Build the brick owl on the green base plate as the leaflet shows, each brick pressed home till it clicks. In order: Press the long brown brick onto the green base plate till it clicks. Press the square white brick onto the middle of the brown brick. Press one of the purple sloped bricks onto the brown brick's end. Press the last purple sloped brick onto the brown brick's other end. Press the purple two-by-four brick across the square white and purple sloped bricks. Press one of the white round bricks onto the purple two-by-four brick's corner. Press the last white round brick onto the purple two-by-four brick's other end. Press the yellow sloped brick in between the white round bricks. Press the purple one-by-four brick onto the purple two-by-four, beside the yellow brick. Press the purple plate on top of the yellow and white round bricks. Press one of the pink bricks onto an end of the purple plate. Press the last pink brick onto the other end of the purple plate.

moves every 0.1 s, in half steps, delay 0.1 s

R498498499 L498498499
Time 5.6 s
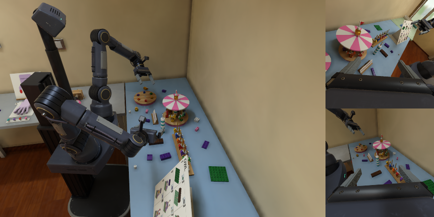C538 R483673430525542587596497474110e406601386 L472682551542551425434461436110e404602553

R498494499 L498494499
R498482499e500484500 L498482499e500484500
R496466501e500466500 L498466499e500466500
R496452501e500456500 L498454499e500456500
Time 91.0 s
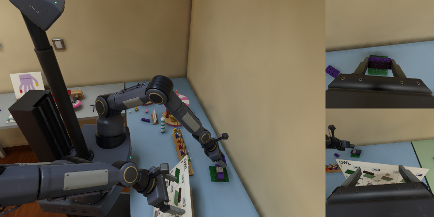C538 R512667339570571512517500401110e411587298 L577721416558581499496501400063e495609417

L497554503
L497536503
L497522501
L499510502
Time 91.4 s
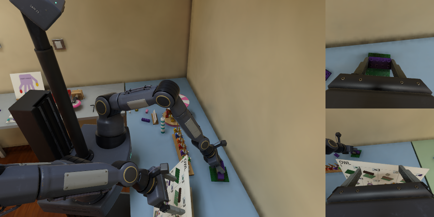C538 R512667339570571512517500401110e411587298 L577732416558581498496501400063e502617421

L497506501
hold
hold
hold
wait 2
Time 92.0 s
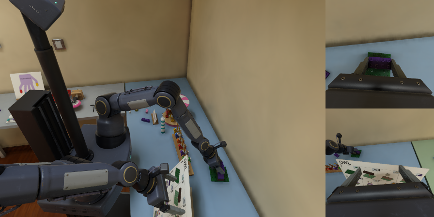C538 R512667339570571512517500401110e411587298 L577733416558581498496501400063e503618422

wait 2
L499502504499500502500
L499506504
L499506504497502501500
hold
L499502504
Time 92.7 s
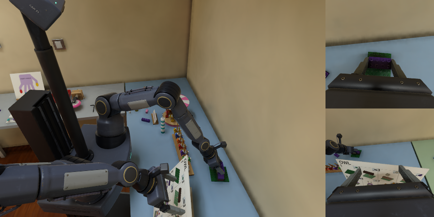C538 R512667339570571512517500401110e411587298 L577734416557582497496500400063e503619423

L497504501
L497508501
L496512501501500503500
L494518500501500504500
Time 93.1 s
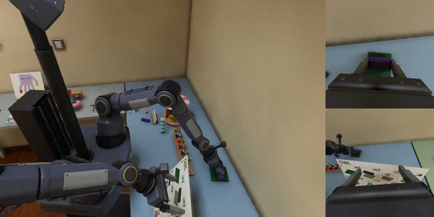C538 R511667339570571512517500401110e411587298 L577734416557582497495500400063e504619425

L495522503
L493524502499500504500
hold
hold
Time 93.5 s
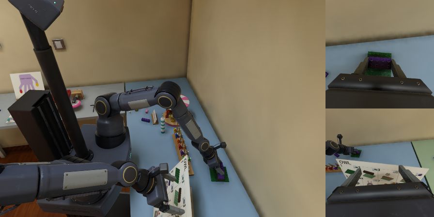C538 R511667339570571512517500401110e412587298 L577735416557582497495500400063e504620424

hold
L495512503
L497506501499500502500
L497502501
L499500502500500500513
hold
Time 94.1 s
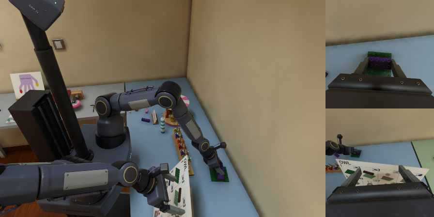C538 R512667339570571512517500401110e412587298 L577736416557582497495500400063e504620424

hold
hold
hold
hold
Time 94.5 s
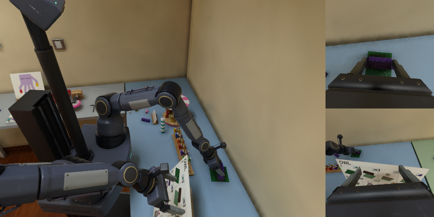C538 R512667339570571512517500401110e411587298 L577736416557582497495500400076e504620424

hold
L497498501
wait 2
L499470502
L495440503
L472422508498506499500
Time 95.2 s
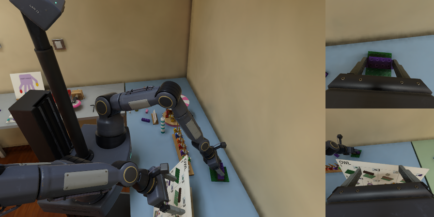C538 R512667340570571512517500401110e411587298 L577734416557582497495500400076e503619423

L443426513500514500464
L426432522501518498500
L415440523501518498500
L410444523499520497500
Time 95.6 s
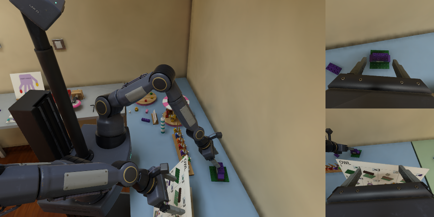C538 R512667339570571512517500401110e411587298 L568719418557582493488500401076e497602434

L413448522498518499500
L420454520500516500500e453452560
L427460516500514500500e454458546
L443470513500512500500e462470538
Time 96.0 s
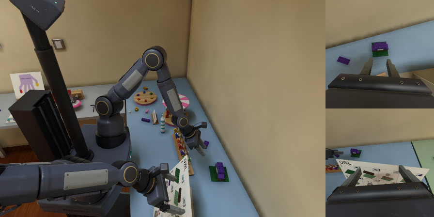C538 R512667340570571512517500401110e411587298 L550707423557581485475500403040e488590453

L456476513500508500500e469478532
L475486507500506500500e482488517
Le494496506
hold
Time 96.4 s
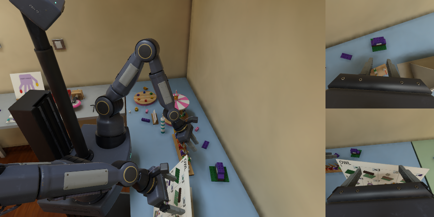C538 R512667340570571512517500401110e411587298 L541702425556581481469500405040e481585459

hold
hold
hold
B497499505
B487498518
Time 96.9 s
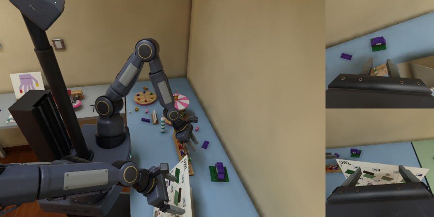C538 R512667340570571512517500401110e411587298 L541702425556581481468500405040e481585459

B474495536
B463492551
B457490560
B456490562
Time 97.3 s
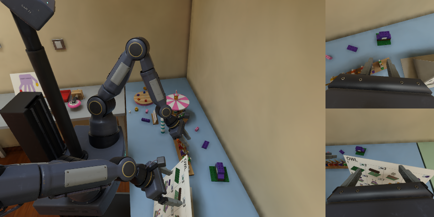C538 R508667348568571518526500403110e411587297 L529702435557581486477500403040e466585464

B463492554
B473494539
B486497521
hold
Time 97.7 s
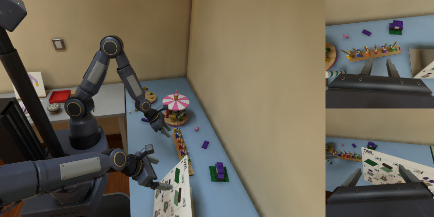C538 R498666361565571529541500409110e412587296 L506702451559581495492500400040e440585470

hold
hold
hold
hold
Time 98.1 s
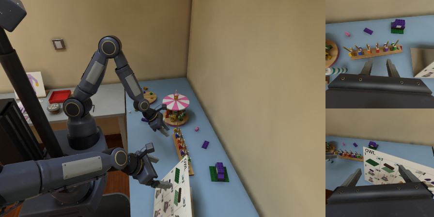C538 R499667362564571529541500409110e412587296 L505703452559581496493500400040e439585470

hold
hold
L482508491501516498500
L465516480499532497500
